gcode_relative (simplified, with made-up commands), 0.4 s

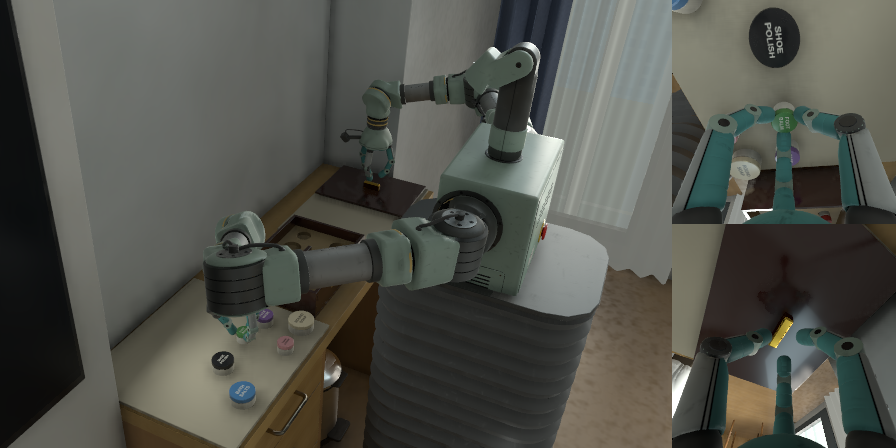R 465 -509 71, 0 0 -100, 0 -100 0, 32, tips 0 -24 147, 21 12 146, -20 12 147. L 441 247 51, 0 -1 -100, 91 41 0, 25, tips 0 21 146, 17 -10 145, -18 -10 146. Base. Camera -150 1165 985, 34 -78 -52, -90 -42 5

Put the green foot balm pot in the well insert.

T1 G91 G1 X0.0 Y0.0 Z0.0 A0.0 B0.0 C0.0 S32.1
T2 G91 G1 X0.2 Y-0.7 Z20.0 A0.0 B0.0 C0.0 S10.0
